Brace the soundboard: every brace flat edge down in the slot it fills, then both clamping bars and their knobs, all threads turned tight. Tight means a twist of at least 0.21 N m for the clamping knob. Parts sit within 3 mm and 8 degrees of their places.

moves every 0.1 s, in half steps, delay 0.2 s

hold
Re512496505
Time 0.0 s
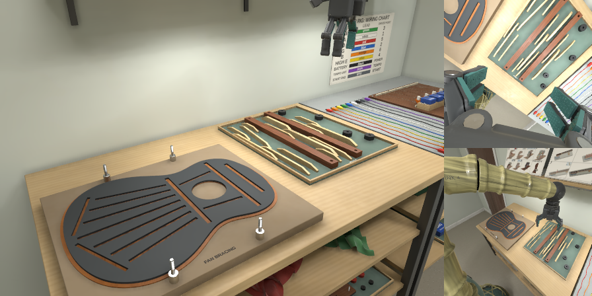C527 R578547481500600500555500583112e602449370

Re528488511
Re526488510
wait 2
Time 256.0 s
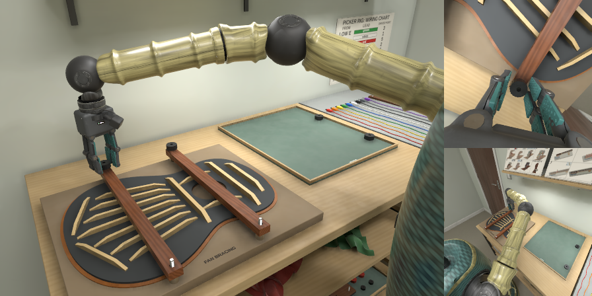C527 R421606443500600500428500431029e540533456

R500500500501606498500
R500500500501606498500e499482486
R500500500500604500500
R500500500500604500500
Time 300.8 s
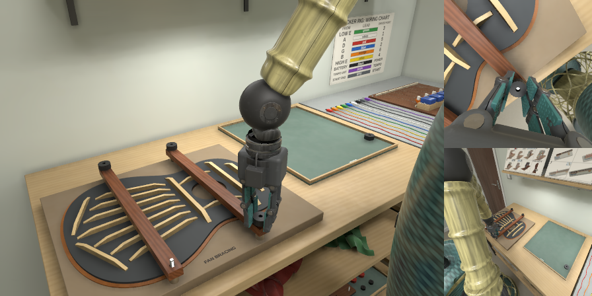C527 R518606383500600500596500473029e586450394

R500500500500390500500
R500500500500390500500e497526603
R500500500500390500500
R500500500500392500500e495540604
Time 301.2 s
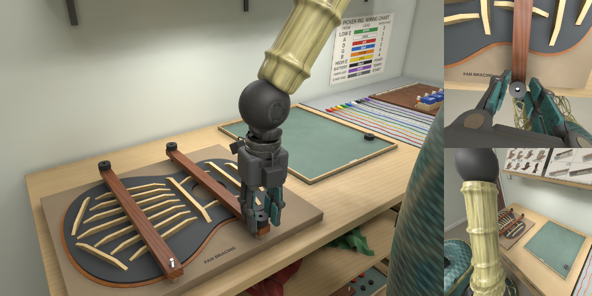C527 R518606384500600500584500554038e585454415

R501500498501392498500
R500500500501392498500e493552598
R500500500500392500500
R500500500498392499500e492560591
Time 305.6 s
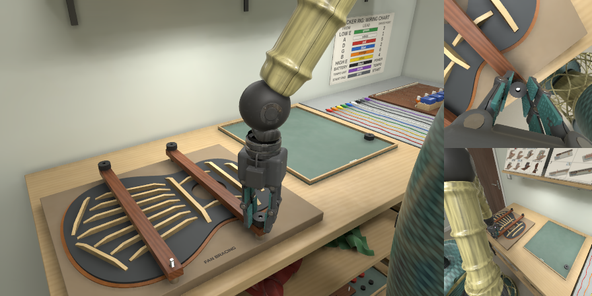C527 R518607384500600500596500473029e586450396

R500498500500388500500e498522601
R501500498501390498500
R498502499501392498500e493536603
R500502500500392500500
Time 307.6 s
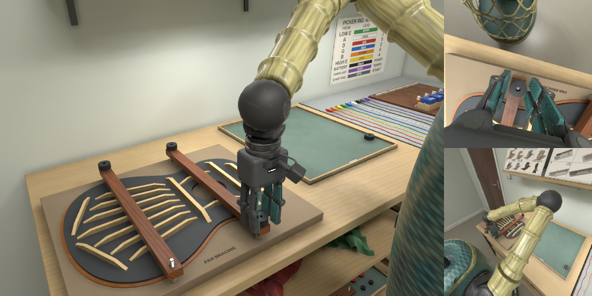C527 R518606384500600500427500432039e578503477

R500500500500550500500
R500498500500594500500e507458474
R500498500500604500500e507454470
R500498500500606500500e507448465
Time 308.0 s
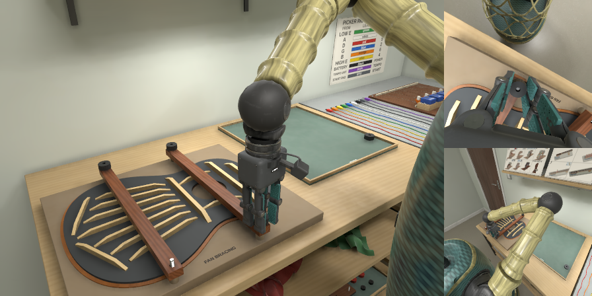C527 R518607384500600500416500445027e579501476

R500498500502608501500e506444458
R500498500502608501500
R500498500502608501500e507440449
R500498500503608499500
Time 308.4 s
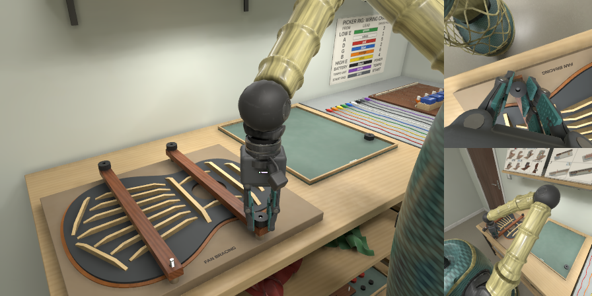C527 R518607384500600499403500524026e581490468

R500498500503608499500e506436438
R500498500503610499500
R500498500502610501500e508436425
R500498500502608501500
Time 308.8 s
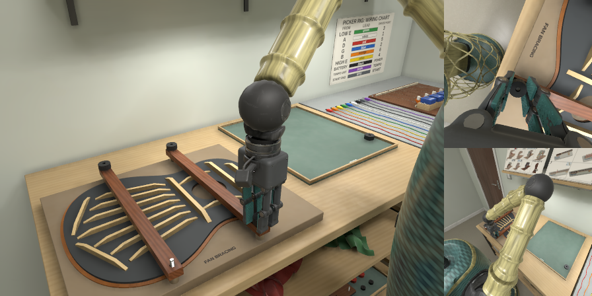C527 R518607384500600499443500582026e582480459

R500498500503608499500
R500498500503608499500e508444409
R500498500502608501500
R500498500502608501500
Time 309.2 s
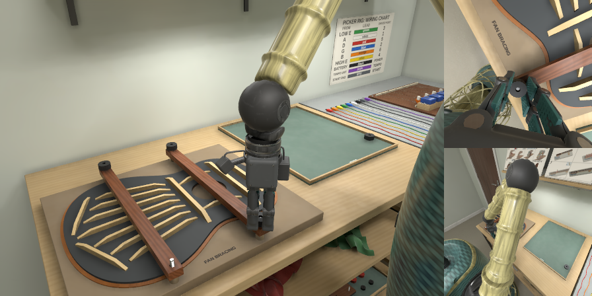C527 R518607384500600499533501594026e584464437

R500498500503608499500e504456398
R500498500503592499500
R500498500502566501500
R500498500502538501500
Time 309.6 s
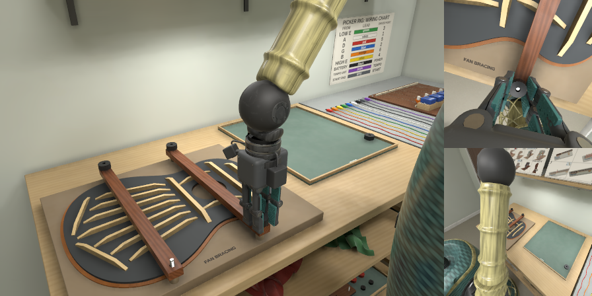C527 R518607384500600500589500546027e585455417

hold
R500496500500508500500
hold
hold
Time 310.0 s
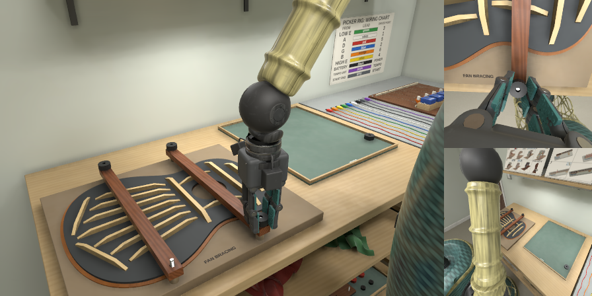C527 R518607384500600500595500532026e585453412

hold
R500496500500504500517
hold
hold
hold
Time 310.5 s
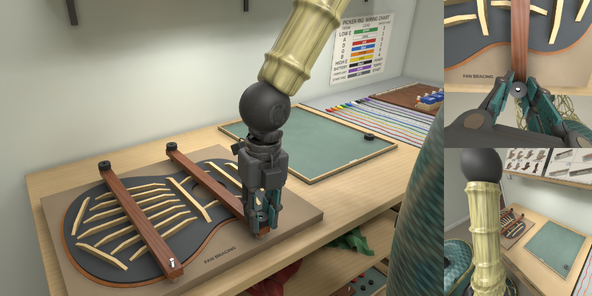C527 R518607384500600500595500531040e585453412

hold
hold
R500496500
R500478500
R503458504500498500503e536488522
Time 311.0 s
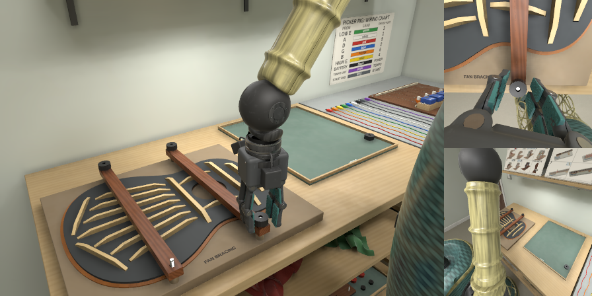C527 R518606384500600500595500530044e586453412

R520458522500488500500e550490542
R539472546500478500500e558494561
R554484565500470500500
R562492571501466498500
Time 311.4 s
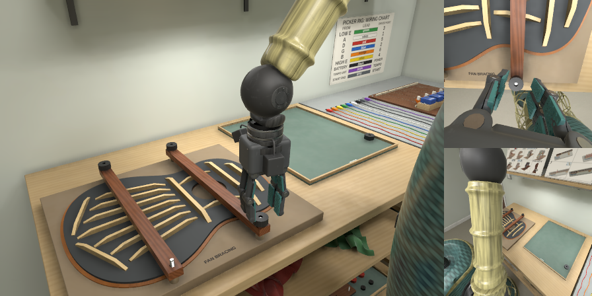C527 R521599387499600500593500536047e596451420

R563496574501464498500e573510584
R563498574501462498500e577516589
R565500578501462498500e582520584
R566500576501462498500
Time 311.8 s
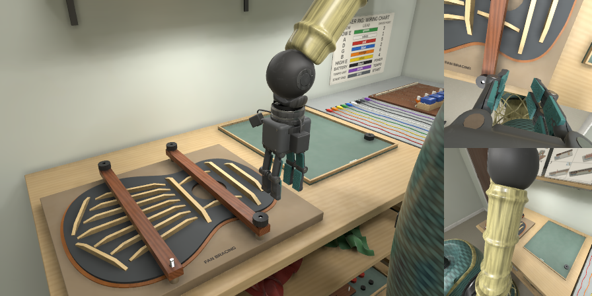C527 R534597403499600500581501559047e613453439

R565500573501462498500
R563500574501462498500e596534571
R563500577501464498500e601540570
R563500577503464499500e607544564
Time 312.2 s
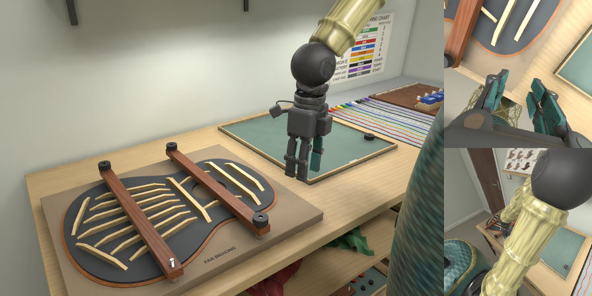C527 R549597420500600499561501580047e634459456

R564498575503462499500
R564498575501462498500
R563500574501462498500e612560544
R562500576503462499500e614566538
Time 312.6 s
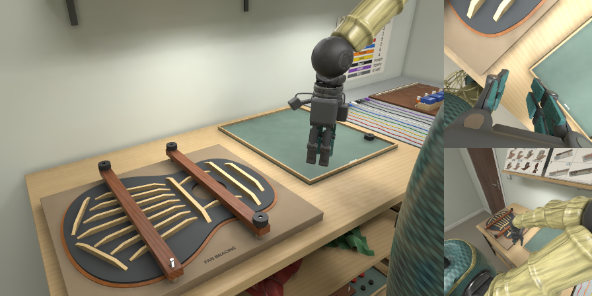C527 R563597437499600499536501593047e659471470

R563498577503464499500e615568527
R564498575503464499500e612572519
R563500577503462499500e608578514
R563500577502462496500e604582510
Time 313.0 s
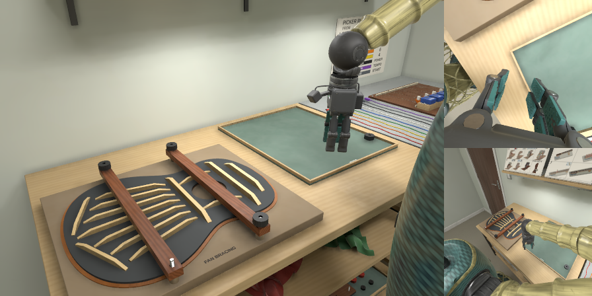C527 R577597453499600499508501600047e686488477

R563498577502462496500e598586503
R561498573503464499500e592588497
R554498565503468499500e577580496
R547500557502472496500e560574498
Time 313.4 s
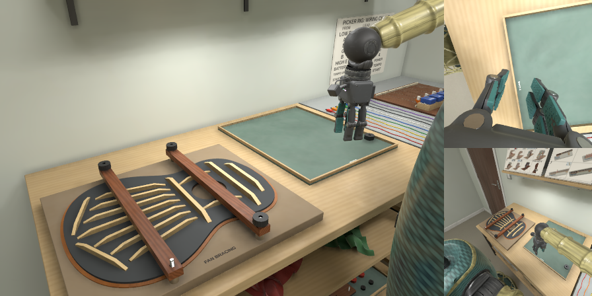C527 R591597470499600499479501598047e709508478

R543500555502474496500e554598506
R544498553501474498500e553626510
R546500554503474499500e544632507
R545502556504474497500e537630504
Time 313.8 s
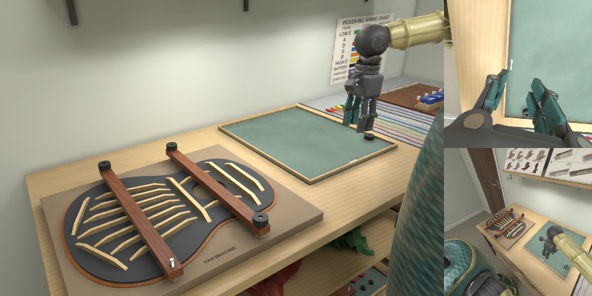C527 R601597482499600499459501591047e723532479

R549504562502470496500e530636500
R555508568501466498500
R558524570501466498500e525608484
R552534564501470498500e520578479
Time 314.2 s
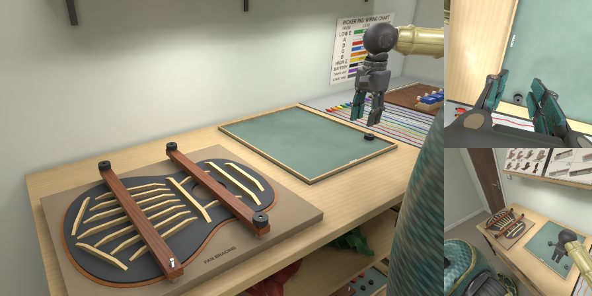C527 R612598495499600499440500580047e731564478

R541542551502478496500e520552479
R523542528e516526483
R508530511e506506492
R501514503e505500496
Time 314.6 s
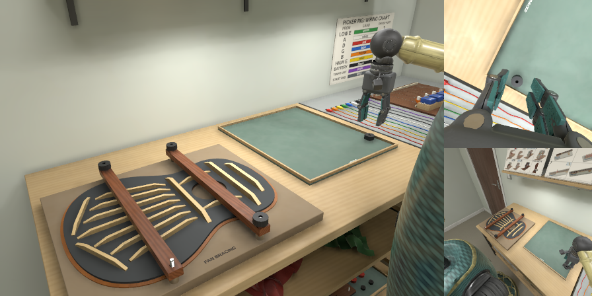C527 R622606507499600499426500567047e735576474

R500504500e501500498
Re504500497
hold
hold
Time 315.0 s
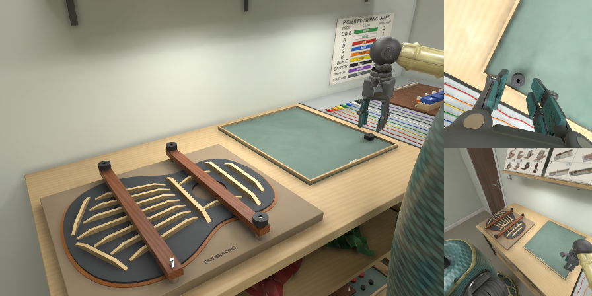C527 R623609508500600500426500567047e735576473

hold
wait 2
R496498498
hold
hold
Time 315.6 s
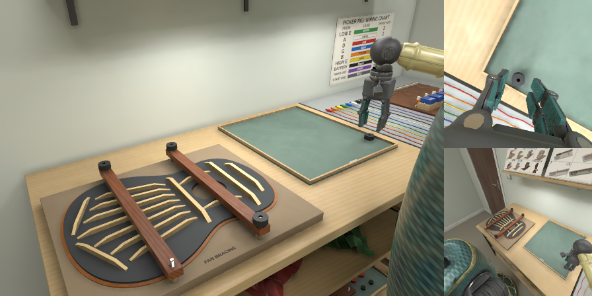C527 R623609508500600500426500567047e735576474

hold
R500520500
R501540498
R501536498
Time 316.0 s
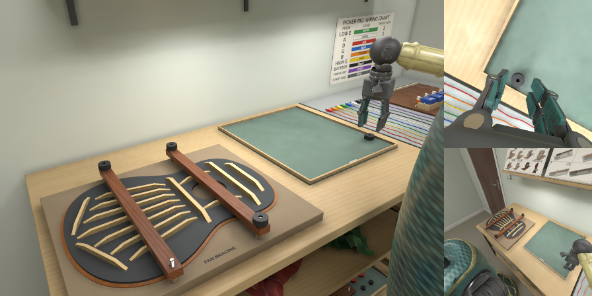C527 R623610508500600500426500567047e735576473

R500524500
R498516499
R499512497
hold
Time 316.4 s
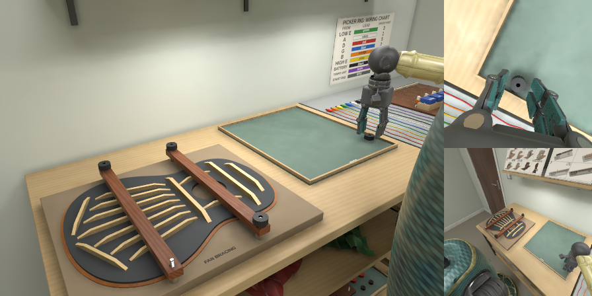C527 R623617508500600500426500567047e736578473

hold
R498498499500500500460
R498498499500500500460
R498500499500500500460
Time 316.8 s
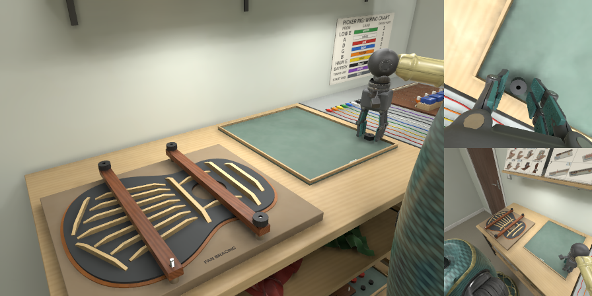C527 R623618508500600500426500567046e736578472

R500500500500500500471
hold
hold
hold
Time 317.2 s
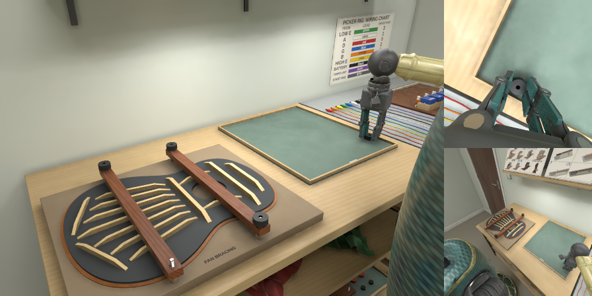C527 R623618508500600500426500567028e736578472

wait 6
R500478500
R499454497
R493436492500498500500
R484432483500494500500
R466434466500482500500
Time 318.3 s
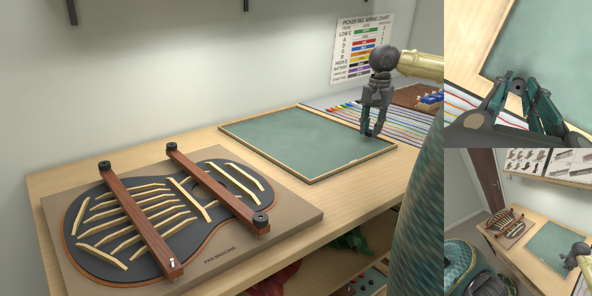C527 R623612508500600500426500567028e735576473

R449442448500470500500
R437458435500464500500
R430476427500464500500
R429488426498464499500
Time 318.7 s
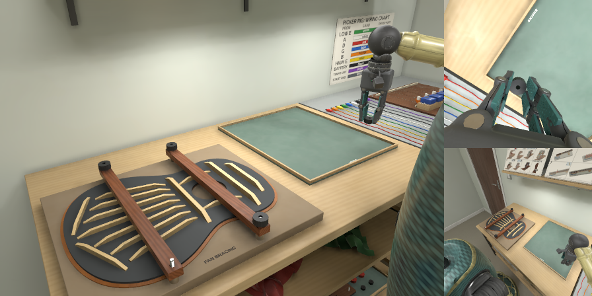C527 R615598500500600501416500554028e730561479

R429496426497464501500
R428498423498464504500e436416527
R428500423499464502500e429416528
R427500425497464501500e420414527
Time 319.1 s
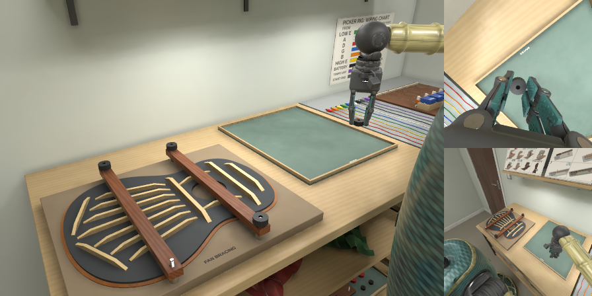C527 R601596485501600501405501533028e720544485

R427500425497464501500e412416525
R428500423499464502500e405422522
R427500425498464504500
R427500425496464503500
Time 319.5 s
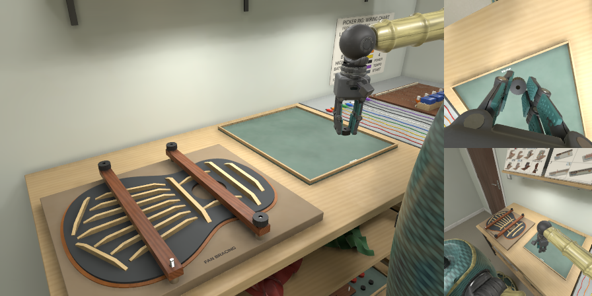C527 R583596467501600501400501502028e696519492

R427500425497464501500
R427500425499462502500e384448509
R428502423499462502500e384460506
R427502425497464501500e381464502
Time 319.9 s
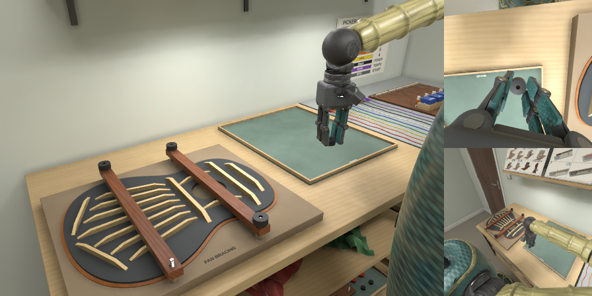C527 R567596450501600501403501475028e671505494

R425500424497464501500e382466496
R425500424499464502500e382472492
R427500425499464502500e384478488
R427500425496464503500e386484485
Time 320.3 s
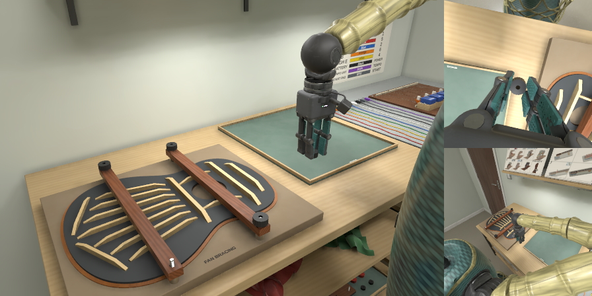C527 R551596434501600501414501449028e643497493

R427502425497464501500e386490480
R427500425499464502500e388494477
R425500424499464502500e390498473
R427500425499464502500e392502469
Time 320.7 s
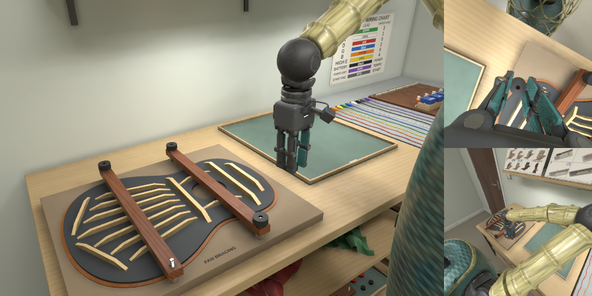C527 R536596417501600501431501428028e618493488

R426502427497464501500e396508465
R424500426497464501500e400510463
R425500424499464502500e401514461
R427500425499464502500e404516458
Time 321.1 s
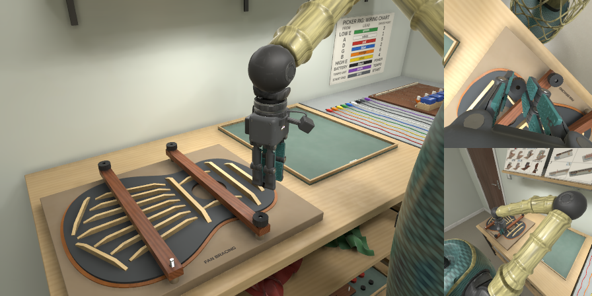C527 R520596401501600500453501412028e594494480

R427502425499464502500e410520457
R427502425499464502500e412522453
R427502425499462502500e415524450
R425500424499462502500e418526450
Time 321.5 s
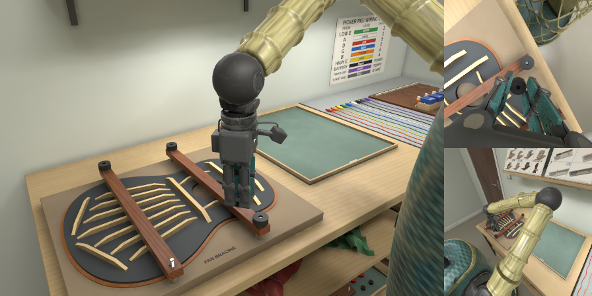C527 R504596384501600501479501402028e573498469

R426502427499464502500e422528447
R428504427499466502500e427528445
R434506433499468502500e433530446
R447508447499474502500e448524457
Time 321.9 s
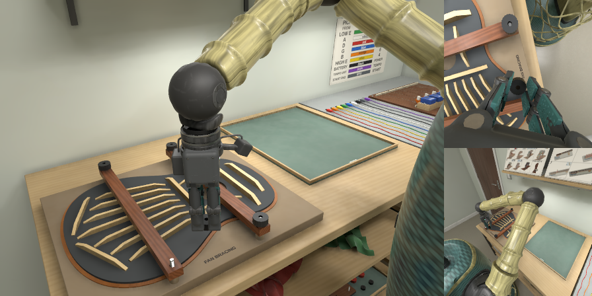C527 R488596368501600500507500400028e555504457

R462510461499484502500e464520470
R479510480499492502500
R490508493
hold
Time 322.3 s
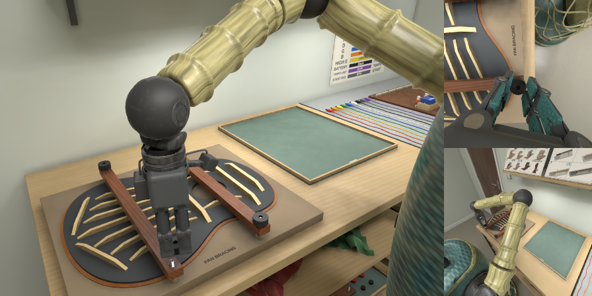C527 R478598357501600500523500403028e547508449

hold
hold
R501504498
R501510498
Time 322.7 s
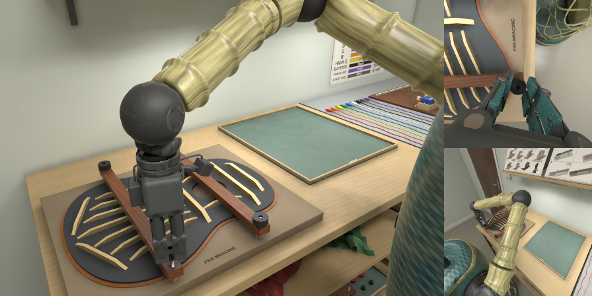C527 R477599357500600500524500403028e546509449

R500512500
R500508500
R500506500
R500506500
